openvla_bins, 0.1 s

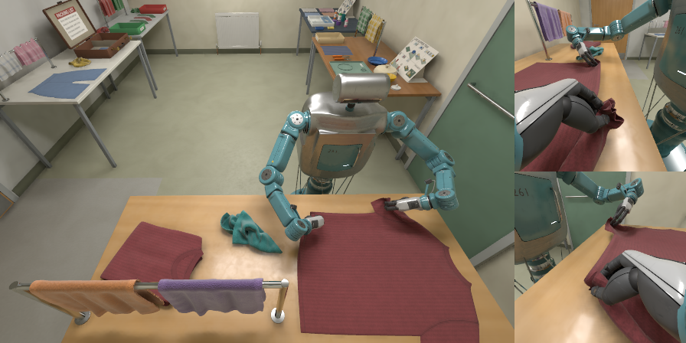R 255 220 1110, 0 4 100, 100 -1 0, 0, tips 16 41 122, 21 57 124, 4 55 124. L 631 153 1123, -24 12 96, 92 -28 26, 1, tips 16 -42 122, 21 -58 125, 4 -58 124. Base. Camera 1793, -1 -70 -72

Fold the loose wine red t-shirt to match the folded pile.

128 124 133 129 128 128 0 128 128 128 128 128 128 128 128 128 127 123 135 128 128 129 0 128 128 128 128 128 128 128 128 128 128 128 128
